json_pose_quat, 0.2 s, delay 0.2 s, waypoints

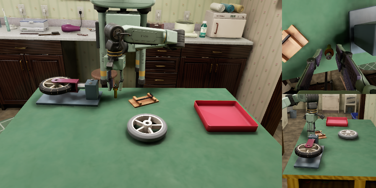R 631 -46 63, 0 0 -100, -28 -96 0, 36. Base. Camera 1481 -32 486, -87 11 -48, 10 99 4
{"arm": {"position": [0.631, -0.046, 0.063], "rotation": [0.002, -0.990, 0.142, 0.001], "gripper": 0.036}, "base": [0.000, 0.000, 0.000]}

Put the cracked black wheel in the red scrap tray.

{"arm": {"rotation": [0.001, -0.990, 0.141, 0.000]}}
